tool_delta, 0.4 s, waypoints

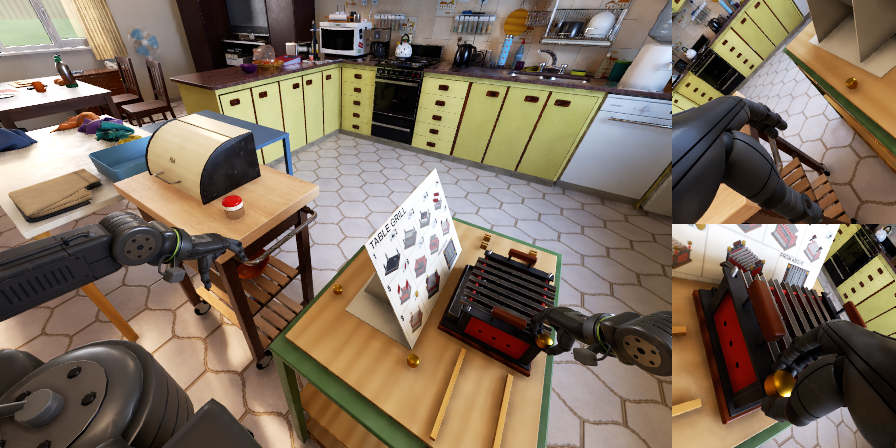R 421 528 285, 0 100 0, -7 0 100, 22, tips 12 21 104, 20 55 105, 5 55 105, -8 34 56, -18 33 50. L -239 441 398, 7 99 8, -59 10 -80, 77, tips 13 5 104, 20 -84 105, 5 -84 105, -9 -34 55, -18 -33 50. Base. Head 36 38. Camera 655, 0 62 78, 100 0 0

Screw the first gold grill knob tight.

R500500500500500533482t502519494i499490497m499491496r500500498l500500499 L500500500t500499500m500500500r500500500l500500500 B500500500 E499500
